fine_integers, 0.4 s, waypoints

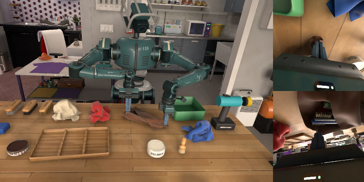R 458 -42 68, 71 -1 -71, 1 100 0, 2. L 517 160 33, -1 0 -100, 100 0 -1, 3. Base. Camera 1350 -55 604, -90 5 -43, 3 100 6
45785,-4231,6789,136,23548,-91,190,51685,15997,3311,-22185,-22156,101,298,0,0,0

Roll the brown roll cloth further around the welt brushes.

44828,-4002,6562,109,23021,-143,0,51718,15991,3371,-22268,-22105,32,0,-5,37,0
